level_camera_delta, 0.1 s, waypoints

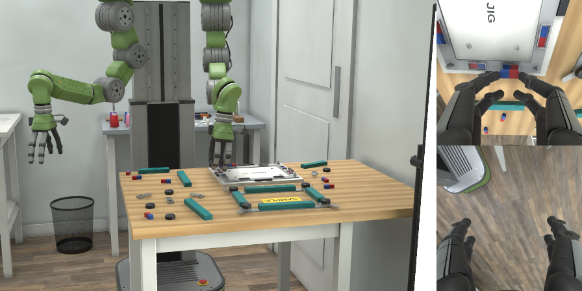R -603 435 1920, 0 100 0, -16 0 -99, 126, tips 18 -74 147, 18 74 147, -18 74 147, -18 -74 147. L -1 454 1846, -12 99 -3, 24 0 -97, 28, tips 18 22 147, 18 -23 147, -18 -17 146, -18 16 145. Base. Camera 509, 0 20 98, 100 0 0

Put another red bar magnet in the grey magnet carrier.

R499501499m500500500 L502512501500501499484t500496499i500505499m500499499r500500500 B499500500
